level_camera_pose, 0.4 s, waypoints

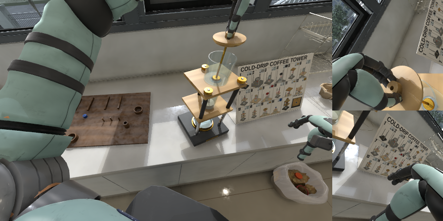R 341 330 159, 0 100 0, 38 0 93, 81, tips 13 -10 103, 18 89 104, 3 90 105. L 172 140 390, 1 100 -1, -37 0 -93, 17, tips 13 -22 104, 20 -52 105, 5 -52 105. Base. Head 22 45. Camera 1383, -3 77 64, 100 4 0
R585582290500600500538500593081t500500500i500500500m500500500 L543535348501600499463500407017t500500500i500500500m500500500 B500500500 E500500

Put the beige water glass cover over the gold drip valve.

L543537347499600501463500407002t501490498i499504499m500506498
